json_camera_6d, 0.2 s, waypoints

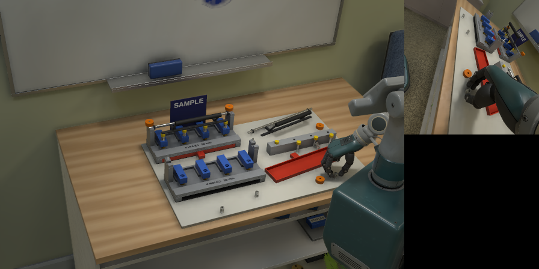R 428 121 1809, -3 80 60, -100 -5 2, 16, tips 15 31 124, 24 62 125, 7 62 125, -10 40 66, -22 39 60. Camera 1197, 4 -80 -60
{"arm": {"position": [0.428, 0.121, 1.809], "rotation": [-0.045, 0.602, -0.797, -0.998, -0.054, 0.016], "gripper": 0.016, "thumb": [0.015, 0.031, 0.124], "index": [0.024, 0.062, 0.125], "middle": [0.007, 0.062, 0.125], "ring": [-0.010, 0.040, 0.066], "little": [-0.022, 0.039, 0.060]}}

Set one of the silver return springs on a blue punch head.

{"arm": {"position": [0.428, 0.121, 1.809], "rotation": [-0.045, 0.603, -0.797, -0.998, -0.055, 0.015], "gripper": 0.015, "thumb": [0.015, 0.034, 0.124], "index": [0.024, 0.060, 0.125], "middle": [0.007, 0.060, 0.125], "ring": [-0.010, 0.040, 0.066], "little": [-0.021, 0.039, 0.060]}}
